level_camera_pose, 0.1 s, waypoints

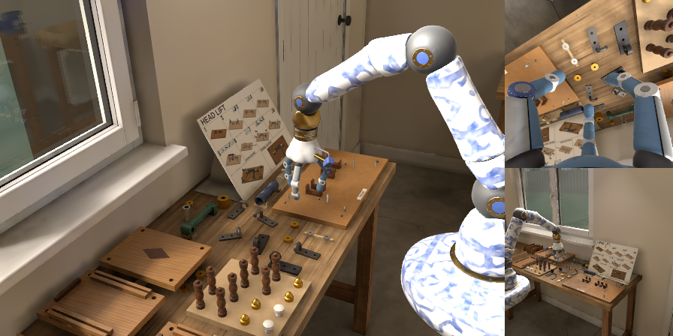R 97 711 1201, -6 100 2, -99 -6 -12, 68, tips 0 -48 147, 34 19 147, -34 20 147. Base. Camera 893, -2 47 88, 100 5 0
R524678550494600502401494488068t500500500i500500500m500500500 B500500500

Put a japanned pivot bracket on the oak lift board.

R500693545491600503402491519040t500519500i489494499m511494499
